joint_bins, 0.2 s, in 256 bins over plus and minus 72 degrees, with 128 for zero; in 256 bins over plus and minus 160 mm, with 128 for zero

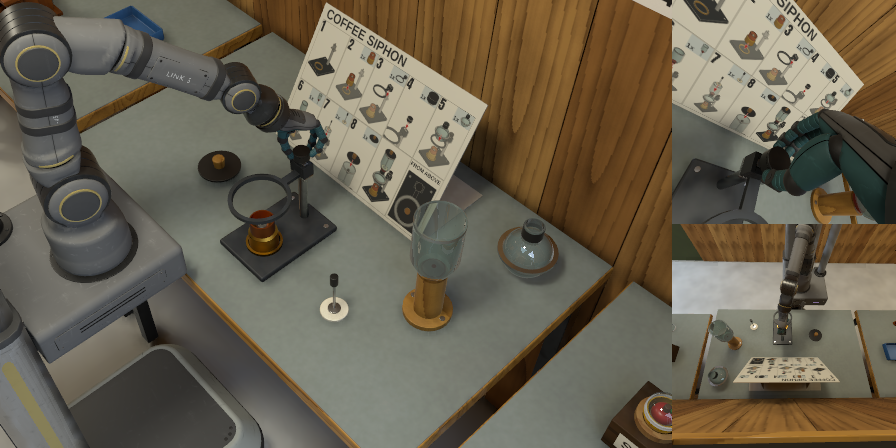R joints 13 -4 -6 131 -2 16 3, 431 -118 187, 0 1 -100, 94 -35 0, 24, tips 13 21 104, 19 57 106, 4 58 105. Torso joints 512. Base. Camera -213 -915 1178, 44 48 -76, 74 -68 0

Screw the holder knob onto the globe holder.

132 129 138 127 95 138 180 28 128 127 129 128 129 129 128 129 128 128 128 128 128
